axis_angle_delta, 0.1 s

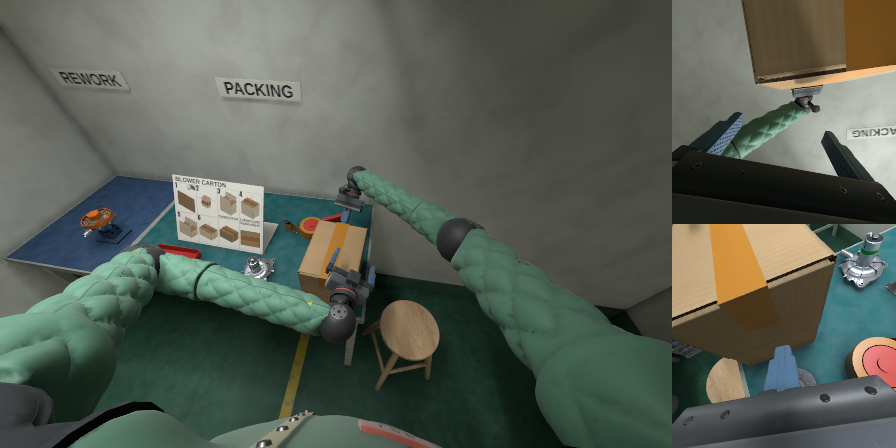R 833 37 147, -67 24 -70, 33 94 0, 0. L 571 -12 272, 96 -18 -19, 24 91 35, 110. Base. Head 5 46. Camera 148 10 876, 69 6 -72, 8 -100 0

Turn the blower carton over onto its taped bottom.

right position: 0.0 -0.1 -0.1; rotation: -0.53 -0.83 0.16 0.3
left position: -5.2 1.0 -2.3; rotation: -0.41 -0.91 0.00 7.4
base: 0.0 0.0 0.0
